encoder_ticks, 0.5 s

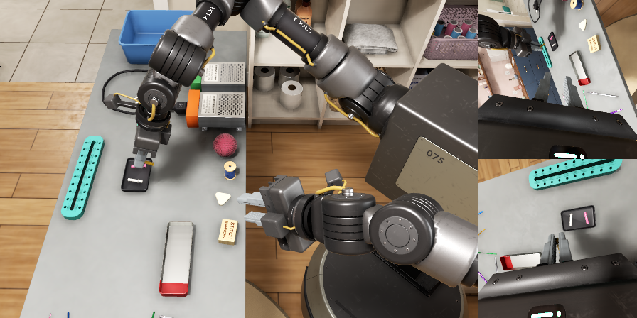R joints -26 124 29 104 -69 10 -11, 511 -534 911, 32 -16 -93, -66 -75 -10, 7. L joints 124 0 -98 91 -28 13 -160, 477 -227 1031, 12 -78 -61, 13 62 -77, 26. Torso joints 515. Camera 762 38 1675, -43 -44 -79, -72 70 0
1750,3464,2377,3234,1260,2167,1926,7,3458,2048,934,3083,1727,2195,227,26,515

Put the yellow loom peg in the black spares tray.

1720,3431,2308,3260,1277,1971,1961,0,3458,2047,934,3083,1727,2195,227,26,515
